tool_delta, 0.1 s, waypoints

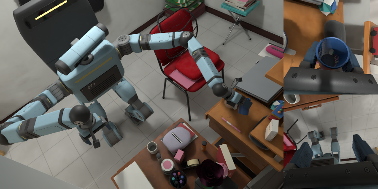R -366 772 369, 0 100 0, -79 0 -61, 94. L 364 1035 593, 78 58 -25, 25 -65 -71, 54. Camera 1191, -17 80 57, 98 21 0

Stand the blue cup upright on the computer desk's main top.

R500501500 L460505541511521559490
